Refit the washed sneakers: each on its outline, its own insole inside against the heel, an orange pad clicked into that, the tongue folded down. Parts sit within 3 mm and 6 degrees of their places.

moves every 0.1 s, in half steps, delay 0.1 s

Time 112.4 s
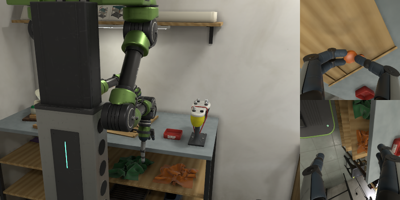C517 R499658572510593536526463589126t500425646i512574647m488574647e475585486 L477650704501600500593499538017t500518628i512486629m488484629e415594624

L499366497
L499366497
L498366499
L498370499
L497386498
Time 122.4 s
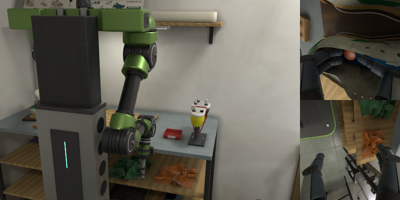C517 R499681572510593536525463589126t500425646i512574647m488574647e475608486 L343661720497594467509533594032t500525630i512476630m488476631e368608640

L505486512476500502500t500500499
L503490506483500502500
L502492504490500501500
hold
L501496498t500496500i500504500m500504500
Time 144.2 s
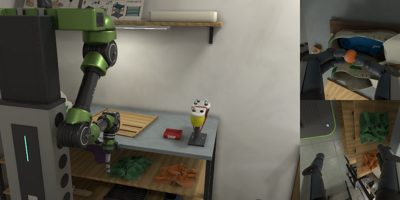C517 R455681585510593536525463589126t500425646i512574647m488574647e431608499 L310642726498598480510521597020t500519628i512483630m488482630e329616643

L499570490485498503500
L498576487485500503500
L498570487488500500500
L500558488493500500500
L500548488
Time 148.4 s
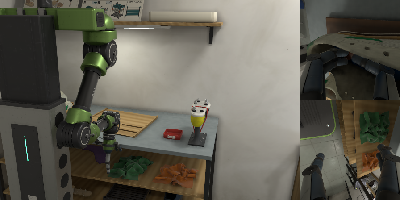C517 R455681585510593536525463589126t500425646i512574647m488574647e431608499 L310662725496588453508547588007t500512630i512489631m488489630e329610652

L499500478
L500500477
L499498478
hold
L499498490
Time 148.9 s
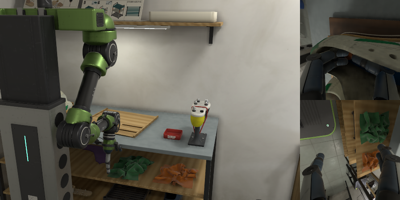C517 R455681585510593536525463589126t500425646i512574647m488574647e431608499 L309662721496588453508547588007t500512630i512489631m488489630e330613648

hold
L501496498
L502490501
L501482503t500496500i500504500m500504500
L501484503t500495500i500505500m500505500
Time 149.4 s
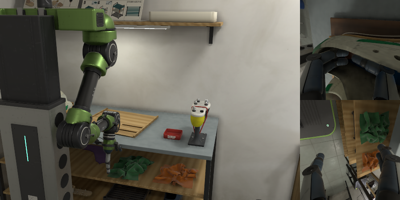C517 R455681585510593536525463589126t500425646i512574647m488574647e431608499 L309662720496588453508547588007t500512630i512489631m488489630e329613647

Lt500495500i500505500
L500494500t500495500i500505500m500505500
L501498498t500496497i500503498m500503498
L500504496t500490493i500508495m500507496
L501512491t500485488i500512492m500511493
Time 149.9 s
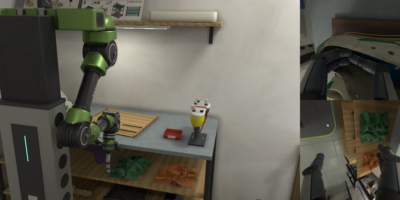C517 R455681585510593536525463589126t500425646i512574647m488574647e431608499 L309660721496588453508547588000t500506629i512495631m488495630e329613648

L500516488t500486489i500512493m500512493
L500516488t500488491
L500516488t500492494i500508496m500508496
L500514488t500493496i500507497m500506497
L501510491
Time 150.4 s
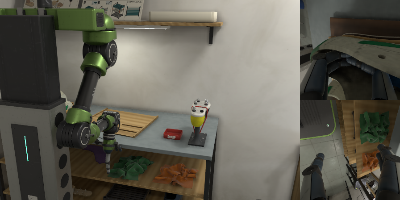C517 R455681585510593536525463589126t500425646i512574647m488574647e431608499 L309663719496588453508547588000t500501625i512498628m488498628e330614646

L501508491i500506497
Lt500493496m500506498
L501504494
L501494498
L501478505500500500500m500505498
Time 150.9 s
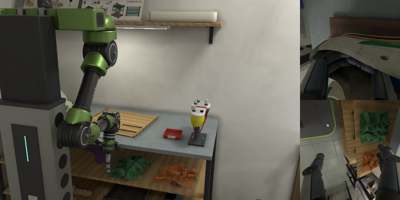C517 R456681585510593536526463589126t500425646i512574647m488574647e431608499 L309663719496588453508547588000t500501626i512498628m488498628e330614646

L502454513510500499500t500495497i500505498m500504498
L503430518523500500500t500497498i500503498m500503498
L502410517534500497500i500503498
L502400513539500497500
L501400510532500497500t500495497i500505498m500505498
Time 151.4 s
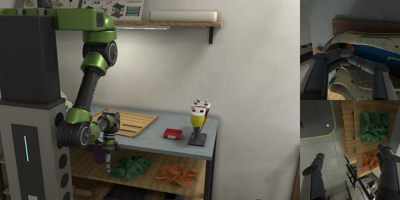C517 R455681585510593536525463589126t500425646i512574647m488574647e431608498 L309652722497594465508535593000t500502627i512497629m488497629e330615645

L502404508i500505497
L501410505t500500499i500500499m500500499
L502412501t500503501i500498500m500498500
L501418498t500514502i500488501m500488501
L499428497t500518502i500480501m500480501
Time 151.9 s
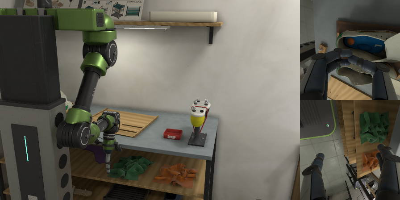C517 R455681585510593536525463589126t500425646i512574647m488574647e431608499 L310634724498597476509525597000t500504628i512496630m488496630e329614645

L499448497t500522503i500477502m500477502
Lt500526508i500474508m500474508
Lt500520508i500482507m500482507
Li500488506m500488506
hold
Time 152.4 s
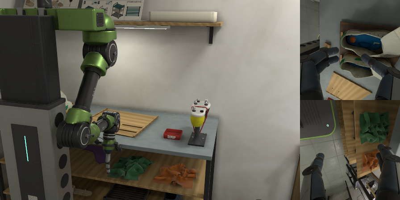C517 R455681585510593536525463589126t500425646i512574647m488574647e431608499 L309626724498597475509525596051t500534636i512467637m488467637e328612649

hold
hold
B500504500
B500516500
B500531500
B501541500
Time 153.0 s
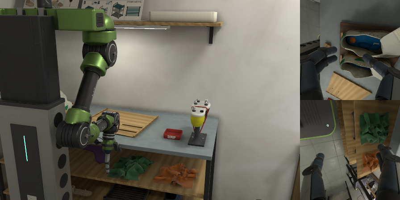C517 R454681585510593536526463589126t500425646i512574647m488574647e428608499 L308625724497597475508525596060t500539638i512462639m488462639e325612650

B501542500
B500536500
B500522500
hold
hold
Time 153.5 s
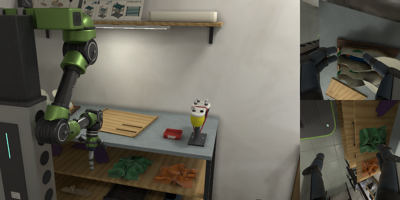C517 R433680592511593536525463589126t500425646i512574647m488574647e410608505 L286627731499597475509525596060t500539638i512462639m488462639e306612655

hold
hold
hold
hold
hold
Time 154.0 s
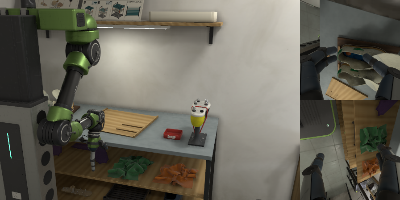C517 R435681591510593536526463589126t500425646i512574647m488574647e411608505 L289626730497597475509525596060t500539638i512462639m488462639e307611655

hold
hold
hold
hold
hold
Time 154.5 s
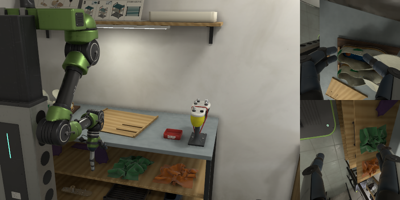C517 R435681591510593536526463589126t500425646i512574647m488574647e410608505 L289626730498597475509525596060t500539638i512462639m488462639e307611655

L497492521496504500500
L494482547490510501500t500504505i500495505m500495505
L488472581485516503500t500504507i500494507m500494507
L483468606479520504500t500503505i500496505m500496505
L482474612477524503500t500510504i500491504m500491504
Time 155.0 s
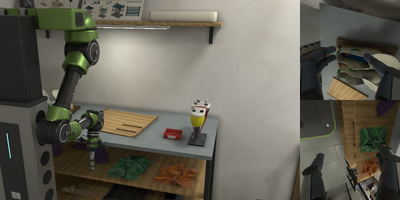C517 R435681591510593536525463589126t500425646i512574647m488574647e410608505 L288624737496596471513530595068t500542642i512458643m488458643e306605662

L483490601479522504500t500504502i500497502m500497502
L484522572486516504500t500511501i500490501m500490501
L487552543t500515500i500485500m500485500
L499570513
L514570492t500510500
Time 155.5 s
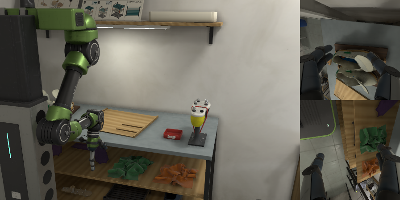C517 R435681591510593536525463589126t500425646i512574647m488574647e410608505 L284625755489590458523543587091t500554645i512447647m488447647e304581679

L534542469503502499500
L549506454505502499500
L554472441508500498500
L555454432510500499500
L551454423511500497500
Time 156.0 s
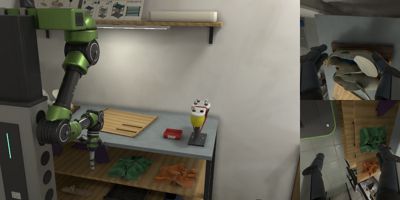C517 R434681591510593536525463589126t500425646i512574647m488574647e410608505 L290632750489592461524540588110t500564645i512437646m488437646e307592673

L548462417511500497500
L546480411514500496500
L546498409515500495500
L543520409515500495500
L540534415513500494500
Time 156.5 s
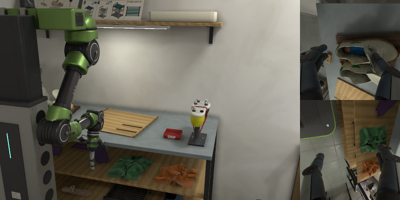C517 R435681591510593536525463589126t500425646i512574647m488574647e410608505 L299626734491595471525531592110t500565645i512437646m488437646e312609660

L533546427509500496500
L524550438t500499500
L517550450
L511546460
L508532474
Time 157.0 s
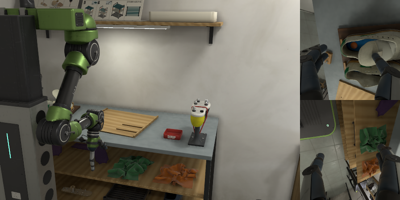C517 R435681591510593536526463589126t500425646i512574647m488574647e410608505 L306635720494597477526524594110t500564645i512437646m488437646e315621643

hold
hold
hold
hold
L499478497
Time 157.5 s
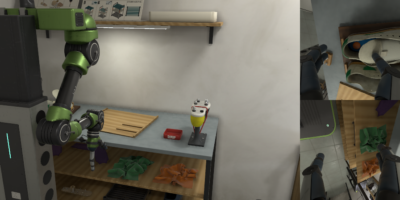C517 R435681591510593536525463589126t500425646i512574647m488574647e410608505 L306639717494597477526524594110t500564645i512437646m488437646e316623639

L502456501
L504432516497502501500
L510426538495506501500
L518432573489510503500
L525444602485514505500
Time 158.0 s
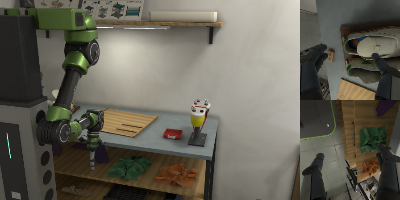C517 R435681591510593536525463589126t500425646i512574647m488574647e410608505 L307631720493597476527525593110t500564645i512437646m488437646e315620645

L528454620483516506500
L531462626482518508500
L529476623483518506500
L525496613484518507500
L514528584
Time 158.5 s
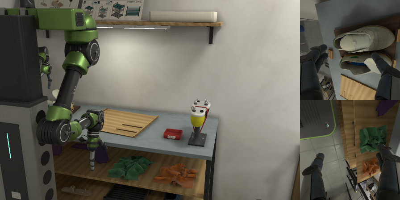C517 R435681591510593536525463589126t500425646i512574647m488574647e410608505 L313622745485592464536539585110t500564645i512437646m488437646e318600669

L506558550
L509574512
L519570488
L536538465
L548500452505500499500
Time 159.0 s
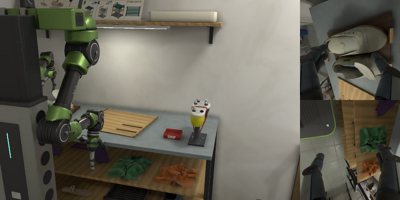C517 R435681591510593536525463589126t500425646i512574647m488574647e410608505 L315632753482590461539543582110t500564645i512437646m488437646e320592675

L554468441506500497500
L551452435509500496500
L547454426510500494500
L547464419510500494500
L544484412513500494500
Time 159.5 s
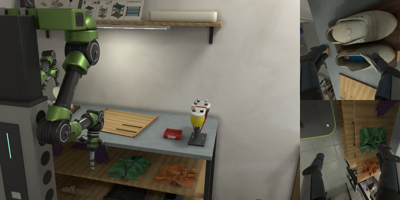C517 R435681591510593536526463589126t500425646i512574647m488574647e410608505 L326627740484593468540536584110t500564645i512437646m488437646e324603666

L542502411514500492500
L539522412514500492500
L536536417513500494500
L530546427
L524550438504500498500t500501500
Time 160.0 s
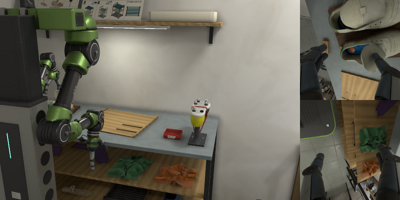C517 R435681591510593536526463589126t500425646i512574647m488574647e410608505 L333629725489597477541526587110t500564645i512437646m488437646e326617650

L516550452
L510546462
L506532473
hold
L501504494t500499500
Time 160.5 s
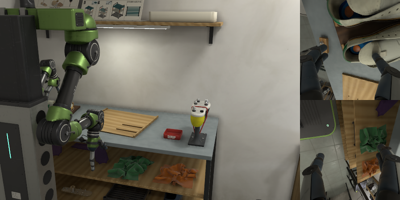C517 R435681591510593536526463589126t500425646i512574647m488574647e410608505 L337639715490597478541524588111t500565645i512437646m488437646e327624638

hold
hold
L499480497t500498501
L500458496
L498434487
L494422474503500499500
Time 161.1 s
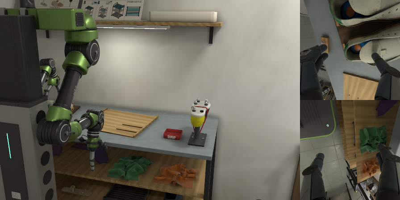C517 R435681591510593536526463589126t500425646i512574647m488574647e410608505 L337636715490597478541524588110t500564646i512437646m488437646e327623639

L485420450513500498500t500501500
L479426428524498495500
L479440424526498494500
L482454432525496493500
L488470456515498497500
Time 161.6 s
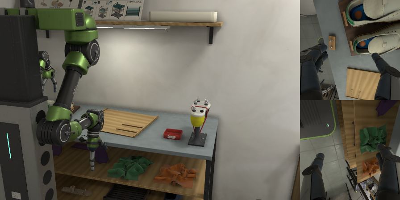C517 R435681591510593536526463589126t500425646i512574647m488574647e410608505 L334621704492599490541512590110t500564646i512437646m488437646e325625635

hold
L498494492
L499498497500500500500
hold
hold
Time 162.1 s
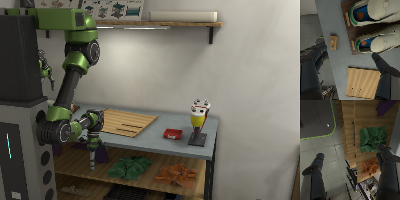C517 R435681591510593536526463589126t500425646i512574647m488574647e410608505 L333618700493600495541507591110t500564646i512437646m488437646e325627631

hold
hold
hold
hold
hold
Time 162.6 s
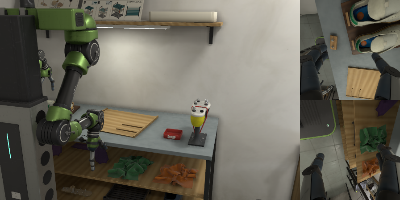C517 R435681591510593536526463589126t500425646i512574647m488574647e410608505 L333618700494600495541507591110t500564646i512437646m488437646e324627631

hold
hold
hold
hold
hold
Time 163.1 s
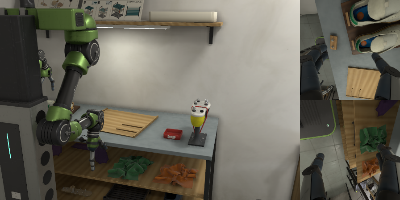C517 R435681591510593536526463589126t500425646i512574647m488574647e410608505 L333618700494600495541507591110t500564646i512437646m488437646e324627631

done
